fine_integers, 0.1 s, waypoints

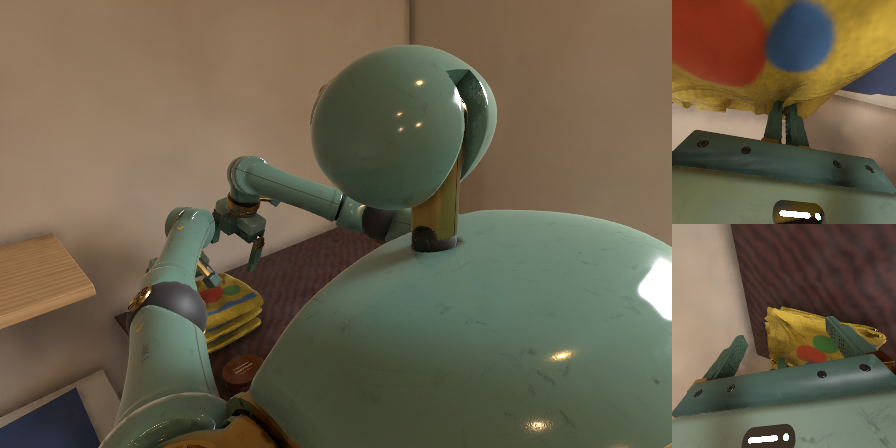R 696 -114 133, 42 10 -90, -88 -22 -43, 110. L 734 33 66, 50 18 -85, -14 98 12, 7. Base. Camera -72 265 487, 69 -64 -35, -70 -72 -6
69578,-11426,13273,-21841,17023,-3864,10952,73353,3272,6587,-1376,25934,2100,693,0,0,0

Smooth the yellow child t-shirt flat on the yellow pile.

69666,-11375,13219,-21910,17097,-3705,10952,73377,3209,6585,-1373,25938,2088,399,7,0,0
